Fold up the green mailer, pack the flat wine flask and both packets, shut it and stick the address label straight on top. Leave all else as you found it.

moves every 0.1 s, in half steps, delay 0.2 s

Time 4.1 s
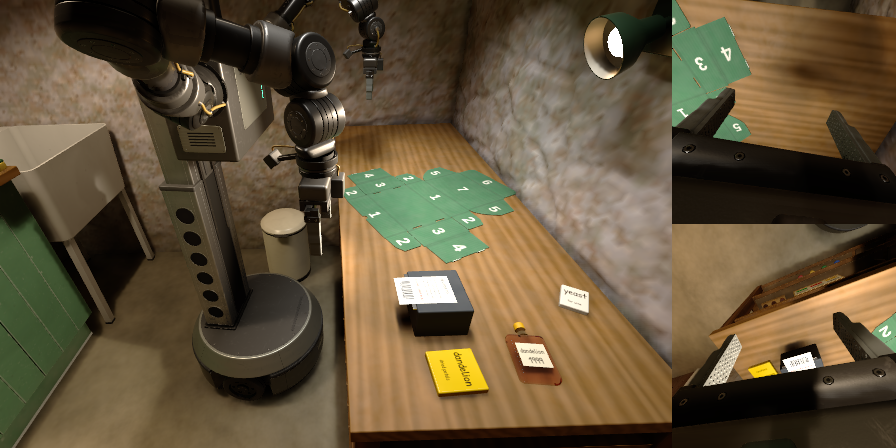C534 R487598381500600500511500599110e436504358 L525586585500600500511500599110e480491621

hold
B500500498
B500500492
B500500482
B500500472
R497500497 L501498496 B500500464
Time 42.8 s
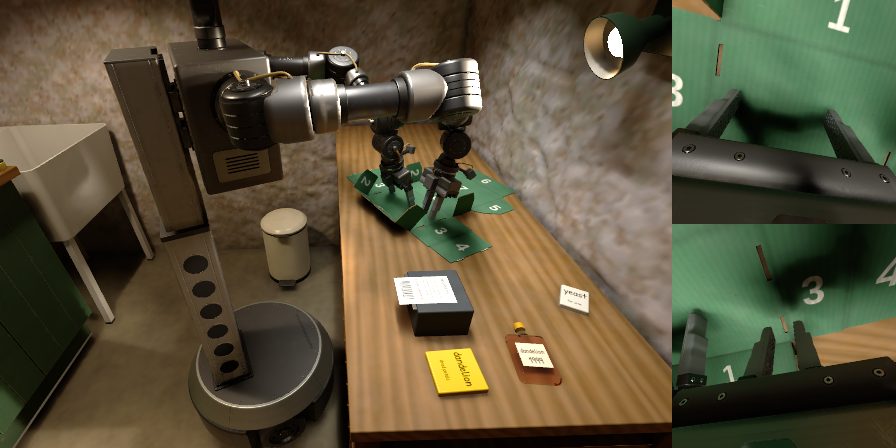C534 R559641461476596489544500410023e552544421 L548649500529594515546500411100e499553533

R509494503503502495500
R529492512503500491504
R563496527506500486500
R588498540509500483500
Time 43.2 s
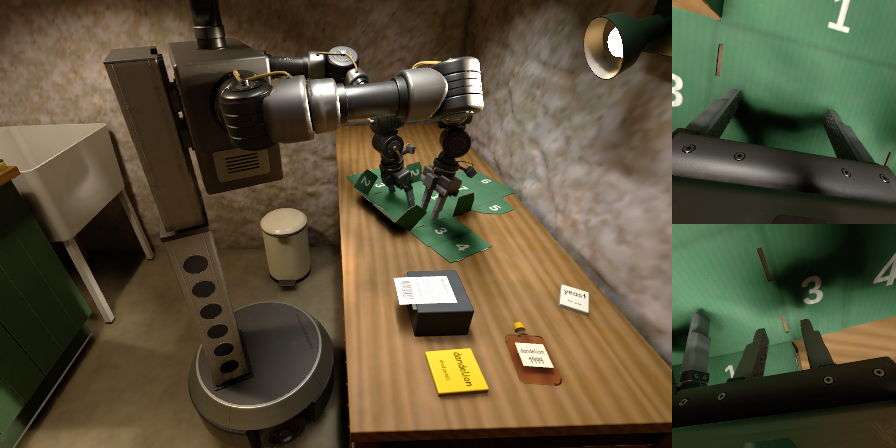C534 R560640462478597490543500410041e552543420 L548649500529594515546500411100e499553533

R599500543511500480500
R601500542510500478500
R600502540510500478500
R591502537507500483484
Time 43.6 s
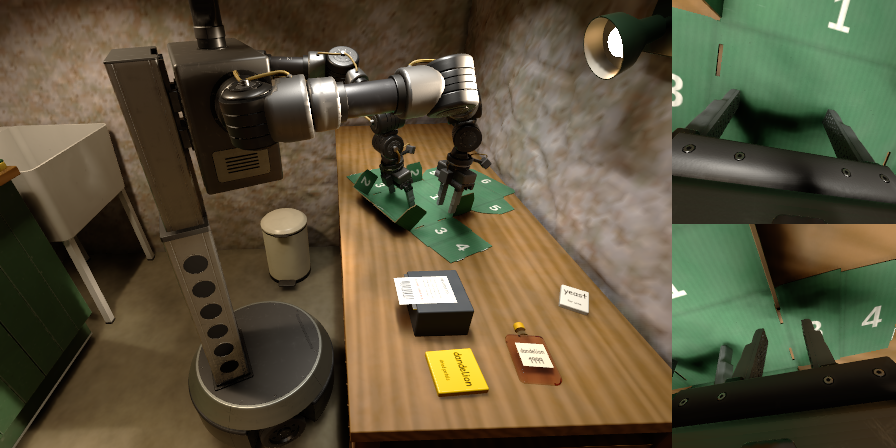C534 R576639469490599496543501410041e551543425 L548649500529594515546500411100e500553533

R571504533
R547502525501500496474
R527502515
R514504506
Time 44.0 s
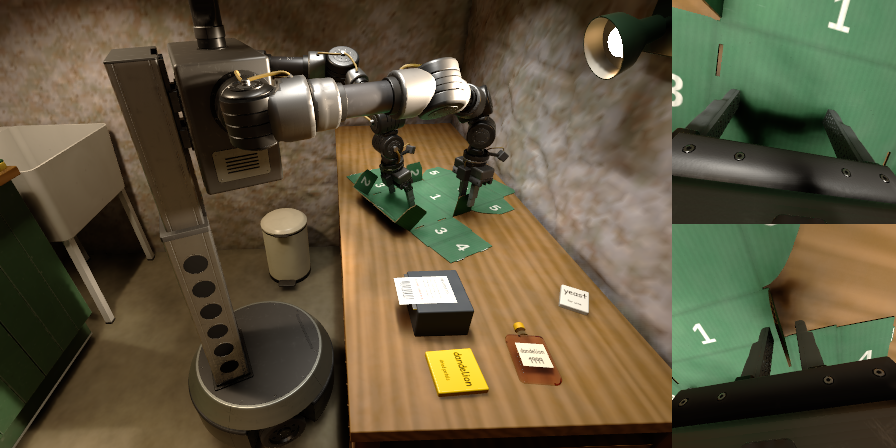C534 R592638475499600500543501410020e548547435 L548649500529594515546500411100e499553533

hold
R505504503
hold
R505502503500500500484
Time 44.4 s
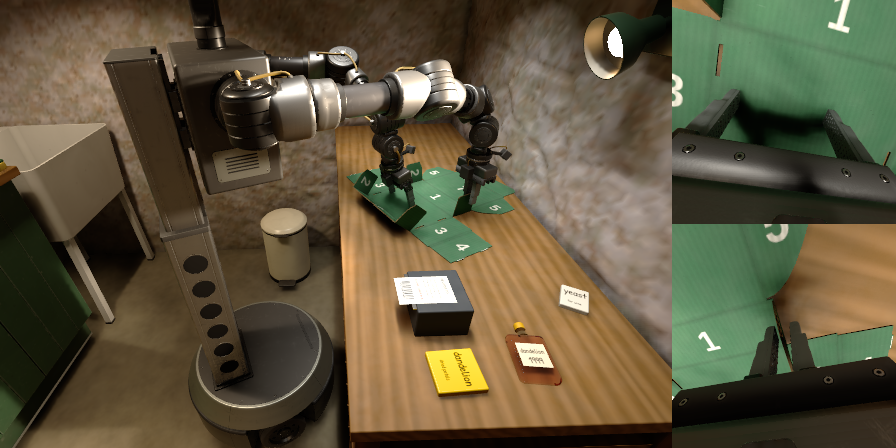C534 R594638476500600500543500410015e547549440 L548649500529594515546500411100e499553533

hold
hold
hold
hold
hold
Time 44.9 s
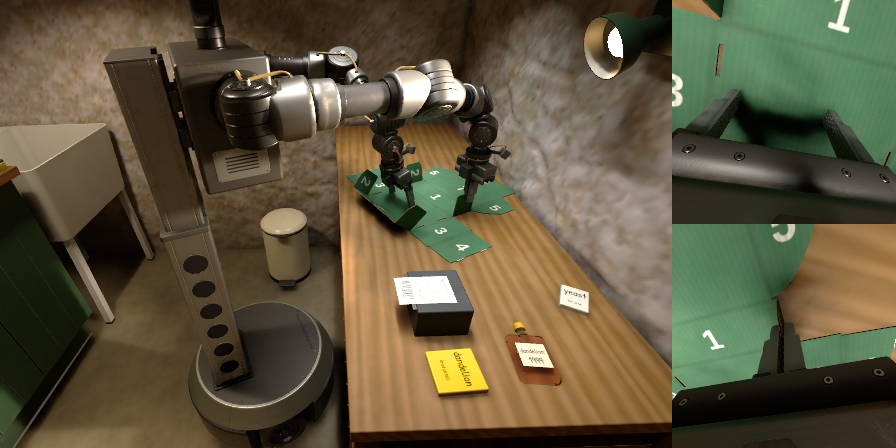C534 R593638478500600501544501410002e547548441 L548649499530594515545500411100e499553533

R507502489
R500496487498502494500
R491488486499502490500
R480478483502502487500
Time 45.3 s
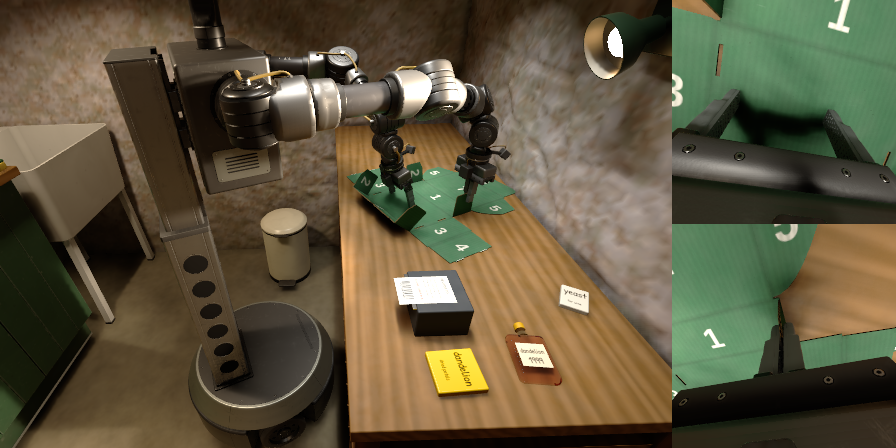C534 R593638477500600502544502410002e547548439 L548649499530594515545500411100e499553533

R469472480502502487500 L495530506
R461470481505500488500
R455472484505498490500
R452478487506496492500 L497530511
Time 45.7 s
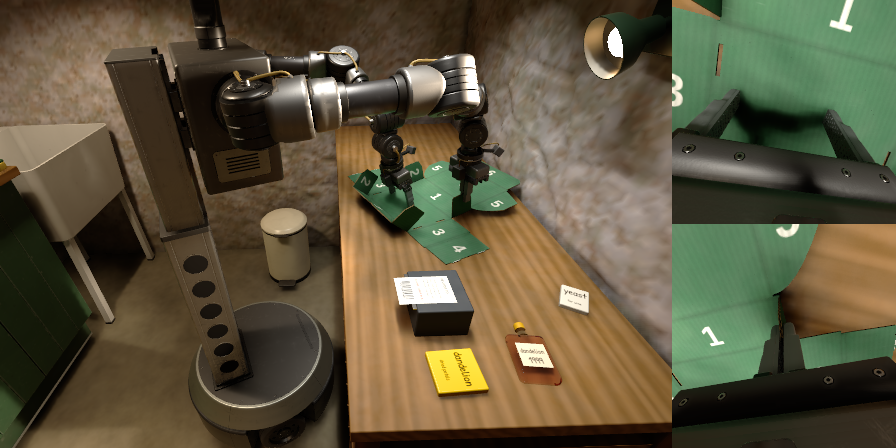C534 R589635474512599505543500410003e551543425 L547649499529595513542500409100e500553534

R450486488506496492500
R448492487505496490500
R446498487506496492500
R446504487506494492500
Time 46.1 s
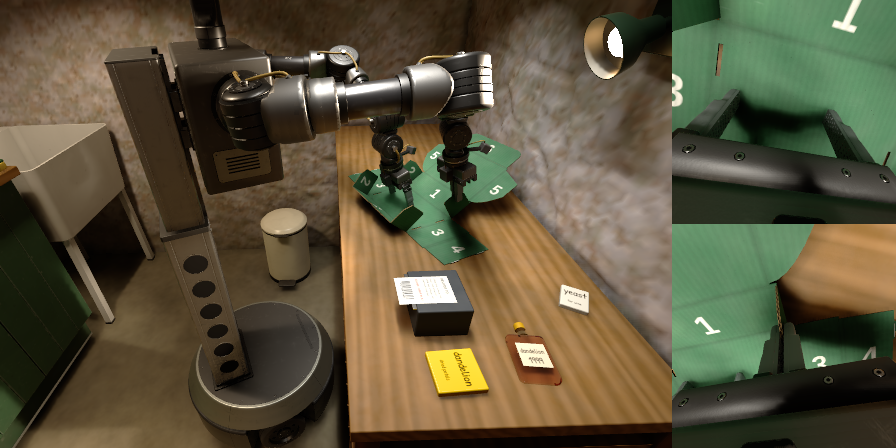C534 R582633471523597510542500409003e552539412 L547649498529595513541500409100e499553534

R450514486506494492500
R452522487506494492500
R454532487506494492500
R457542488504494493500
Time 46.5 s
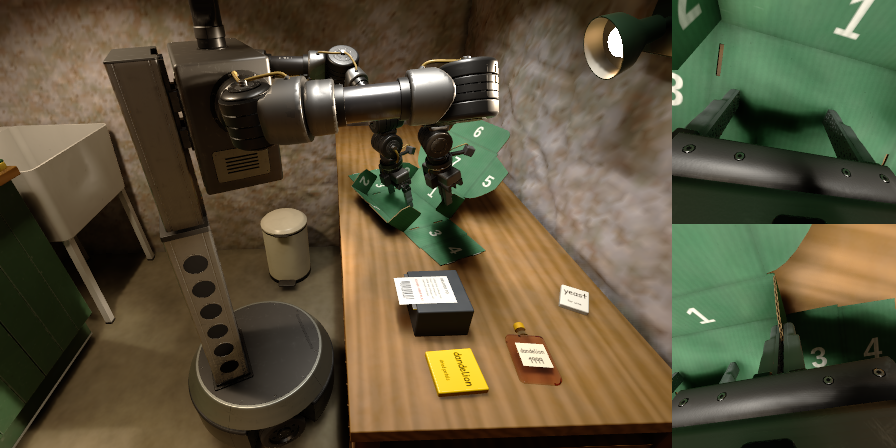C534 R574634467534593515542500409003e553540404 L547649498529595513541500409100e499553534

R464542492503494497500
R479532498
hold
hold
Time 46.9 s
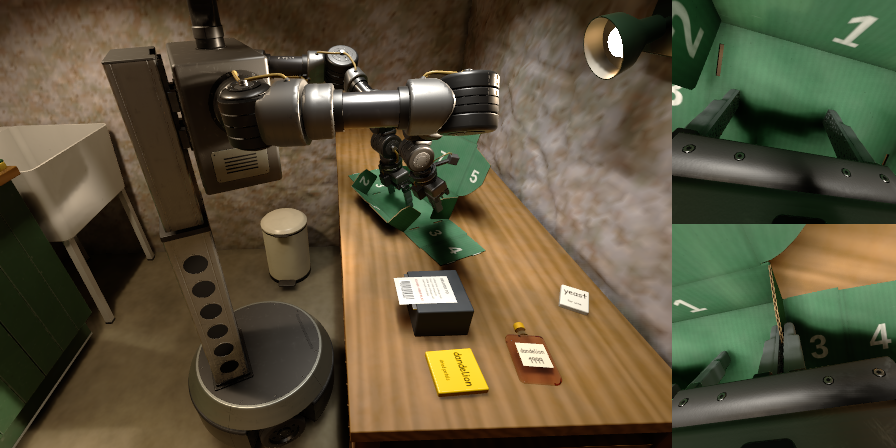C534 R567638464543588520542500409003e553545400 L547649498529595513541500409100e499553534

hold
R495522504499498504500
R492526500499500502500
R491530499499500502500
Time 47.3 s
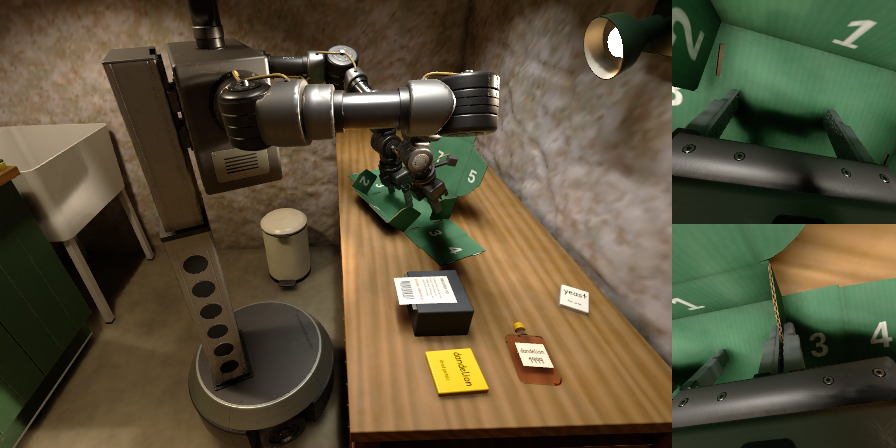C534 R567638464542588519542500409002e553545400 L547649498529595513541500409100e499553534

R493530496499500504500
R495528497
R498524499498500507500
hold
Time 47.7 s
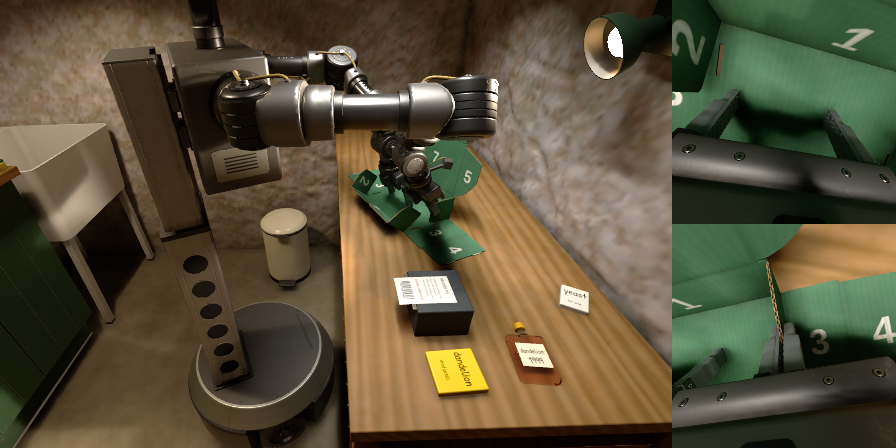C534 R566640464546587520541500409002e553547400 L547649498529595513541500409100e499553534

hold
hold
R500520500497498505500 L497484509504496499487
R500524500499498502500 L490438509503498497473
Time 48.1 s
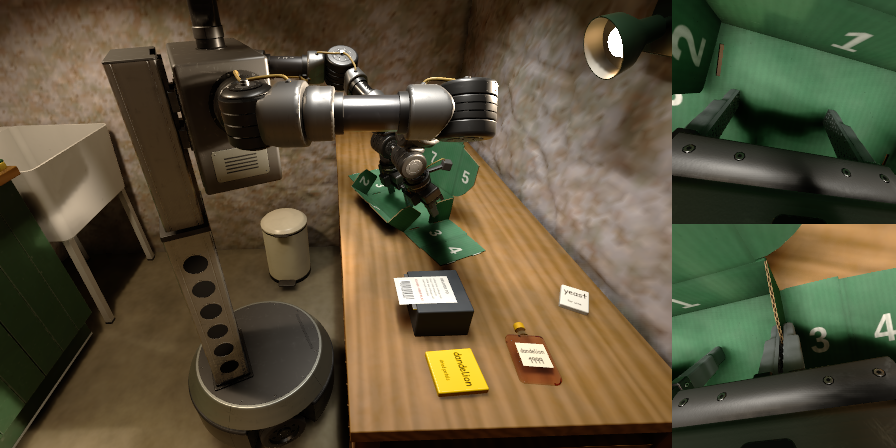C534 R565641463546587520540500408002e553548400 L547649498529595513541500409100e499553534

R500524500 L489396504502500493500
L480386502503502491465
L458410513506504486500e488414522
R499516498 L437440534509502481478e486420521
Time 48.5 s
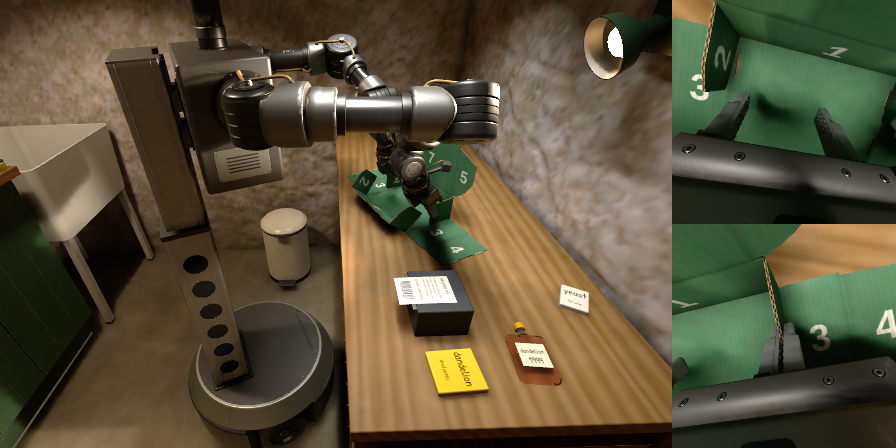C534 R565642463547586521541500409002e553549400 L544635500532593514541500409070e499545537

L419468550510500478500e485424511
L415486556510500478494e488440495
L441520547509500483500e499484484
L481552533507500488500
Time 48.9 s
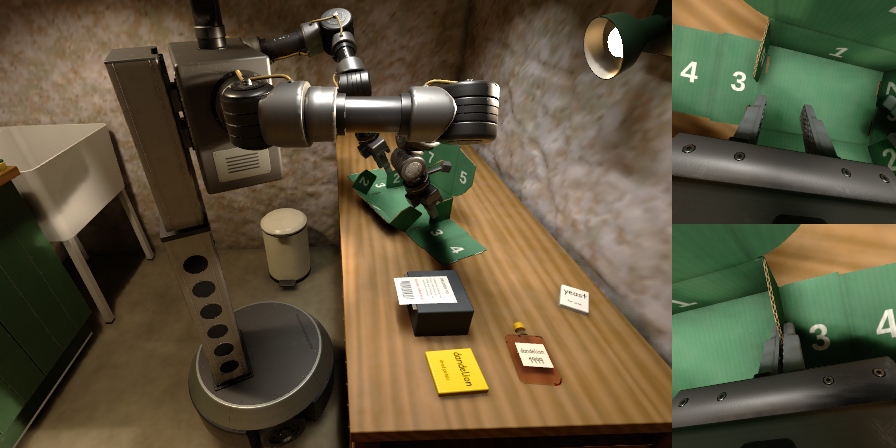C534 R565642463546586521541500409002e553549399 L531624506545587519540499408037e496529541

L513578521504498493500
L526584517503498495497
L527564515
L529538514
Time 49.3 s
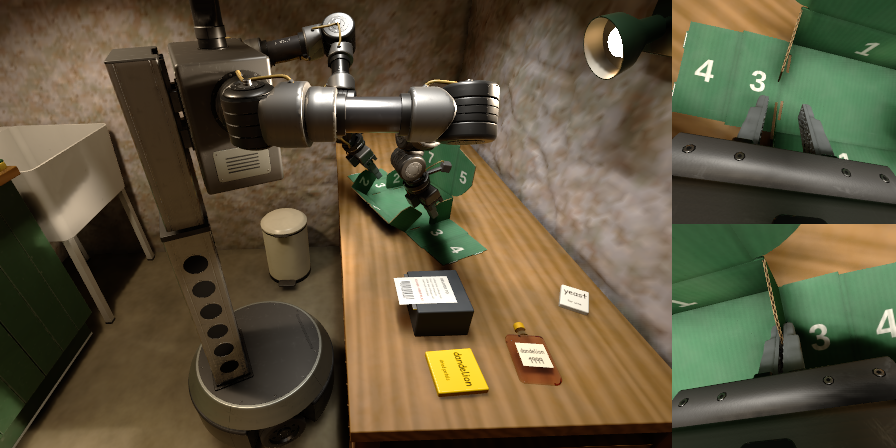C534 R565642463546586521541500409002e553549400 L527634512552582523540500408034e497532539

L536518514e497526530
L543510518e492526542
L548508521
L553510523
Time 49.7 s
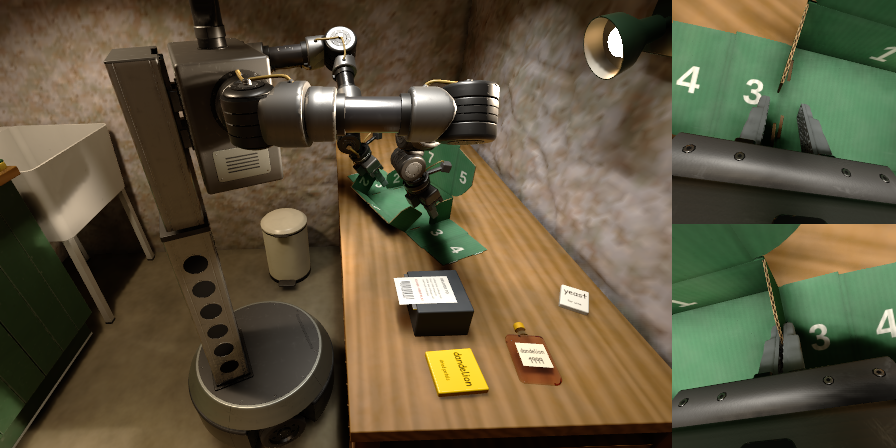C534 R565642463546587520541500409002e553549399 L533641515553582523540500408034e498541542

L553514523
L551520522
R500514508 L545526524
L540532521
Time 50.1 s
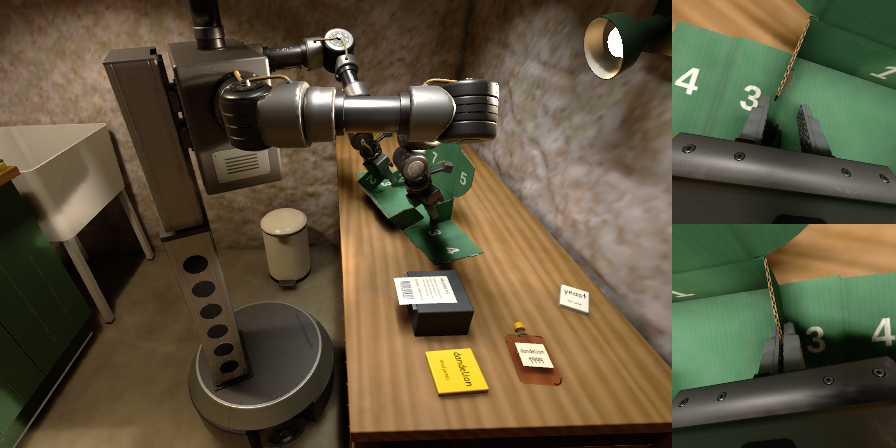C534 R565642462544588519540499409002e553548399 L542640518552583523540500408034e497543548

L529538518
L521540514502500493480
L517536514
L517532514505502488466
